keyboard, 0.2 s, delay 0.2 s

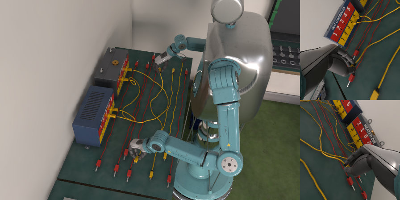R 94 1195 1345, -3 99 13, -98 0 -22, 7, tips 15 35 124, 23 56 126, 6 57 125. L -21 1195 751, -6 99 -11, 82 -1 -57, 7, tips 16 -36 124, 24 -58 125, 6 -58 125. Base. Camera 2048, 2 73 68, 100 -3 0

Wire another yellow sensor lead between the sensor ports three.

R> a19 r5 s26 q8 x7 L> a7 r6 w33 e8 x7
